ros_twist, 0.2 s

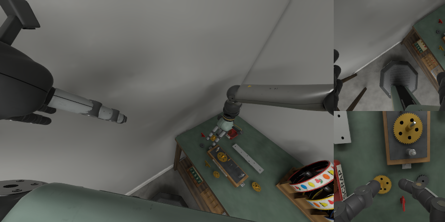R 534 -273 133, -15 -10 -98, -63 78 2, 24, tips 0 -21 145, 23 102 129, 0 20 147, -23 103 129. L 244 195 593, 42 0 -91, 0 -100 0, 126, tips 0 76 145, 23 -74 147, 0 -74 147, -23 -74 147. Base. Camera 132 13 752, 66 10 -74, 15 -99 0

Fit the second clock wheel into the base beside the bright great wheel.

right_twist: {linear: {x: 0.114, y: 0.021, z: -0.131}, angular: {x: 0.22, y: -0.29, z: 0.00}}
right_gripper: {position: 0.023}
right_thumb: {thumb_x: 0.000, thumb_y: 0.000, thumb_z: 0.000}
right_index: {index_x: 0.000, index_y: 0.000, index_z: 0.000}
right_middle: {middle_x: 0.000, middle_y: 0.000, middle_z: 0.000}
right_ring: {ring_x: 0.000, ring_y: 0.000, ring_z: 0.000}
left_twist: {linear: {x: -0.001, y: -0.002, z: 0.000}, angular: {x: 0.00, y: 0.00, z: 0.00}}
left_gripper: {position: 0.126}
left_thumb: {thumb_x: 0.000, thumb_y: 0.000, thumb_z: 0.000}
left_index: {index_x: 0.000, index_y: 0.000, index_z: 0.000}
left_middle: {middle_x: 0.000, middle_y: 0.000, middle_z: 0.000}
left_ring: {ring_x: 0.000, ring_y: 0.000, ring_z: 0.000}
cmd_vel: {linear: {x: 0.000, y: 0.000}, angular: {z: 0.00}}
